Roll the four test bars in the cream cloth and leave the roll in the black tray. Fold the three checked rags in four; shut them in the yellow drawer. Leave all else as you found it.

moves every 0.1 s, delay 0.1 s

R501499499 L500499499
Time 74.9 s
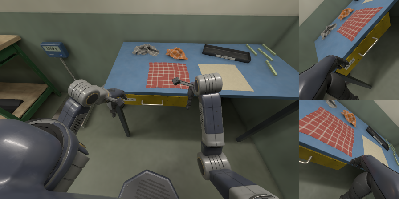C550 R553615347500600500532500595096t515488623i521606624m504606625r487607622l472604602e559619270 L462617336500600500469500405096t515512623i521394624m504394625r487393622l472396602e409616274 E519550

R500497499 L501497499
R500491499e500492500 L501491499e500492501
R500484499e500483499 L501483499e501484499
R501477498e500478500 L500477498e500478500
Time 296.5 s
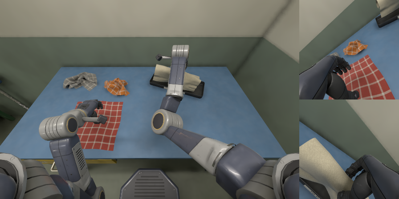C552 R544613396518598507520489597038t518505624i523559628m506557630r488547621l472548609e516596297 L438621321499598518508518402060t515491624i521416625m504416625r487415621l472413609e448633237 E500552

hold
L500499498
hold
hold
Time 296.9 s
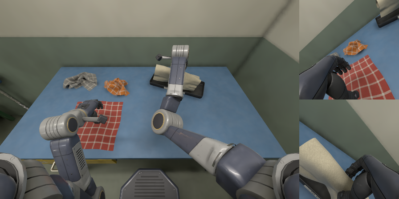C552 R544614396518598507520490597038t518505624i523559628m506557630r488547621l472548609e516596297 L438621321499598517508518402060t515491624i521416625m504416625r487415621l472413609e449633237 E500552

hold
hold
hold
hold
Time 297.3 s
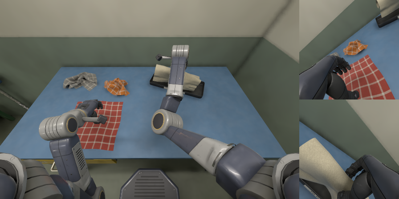C552 R544613396518598507520490597038t518505624i523559628m506557630r488547621l472548609e516596297 L438621321499598517508518402060t515491624i521416625m504416625r487415621l472413609e449633237 E500552

hold
hold
hold
hold
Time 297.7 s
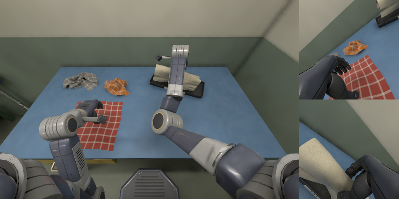C552 R544613396518598507520490597038t518505624i523559628m506557630r488547621l472548609e516596297 L438621321499598517508518402060t515491624i521416625m504416625r487415621l472413609e449633237 E500552

R507498511501500500500
R513499523503500500500
R515500526503500500500
R513500524503500499500
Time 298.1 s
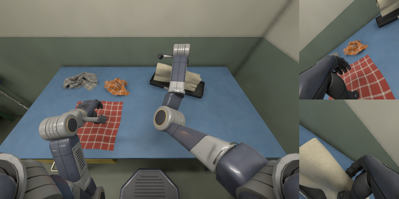C552 R547614401518598509520488597038t518505624i523559628m506557630r488547621l472548609e520594300 L438621321499598518508518402060t515491624i521416625m504416625r487415621l472413609e449633237 E500552

R512500522503500499500
R510500520504500500500
R509503518504501500500
R509506518503501499500
